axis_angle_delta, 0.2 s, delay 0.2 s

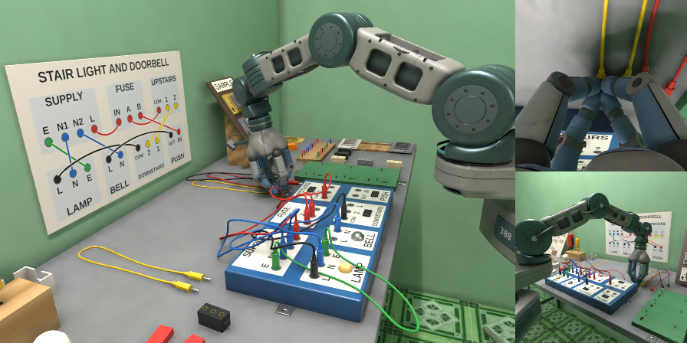R 445 -455 25, -21 13 -97, -95 -26 17, 3, tips 0 -12 158, 13 0 159, 0 9 157, -9 0 157. Base. Camera 651 449 396, -16 -93 -33, -98 18 -5

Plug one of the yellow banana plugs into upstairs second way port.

position: -0.4 0.3 4.1; rotation: -0.47 -0.85 0.22 6.6; gripper: 0.0; thumb: 0.0 2.2 -1.4; index: -3.2 0.0 -2.3; middle: 0.0 -2.7 -2.0; ring: 2.8 0.0 -2.0
base: 0.0 0.0 0.0
